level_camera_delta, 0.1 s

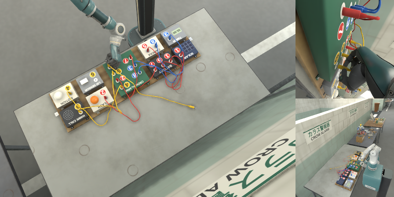R -235 1127 470, -69 50 -53, 62 2 -79, 0, tips 18 35 107, 19 56 109, 7 44 64, -10 41 57, -21 41 52. Base. Camera 1187, 0 97 24, 100 0 0

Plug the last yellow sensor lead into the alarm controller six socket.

R500504501500500500500t502518489i504482487m500501499r499501499l500501499 B500500500
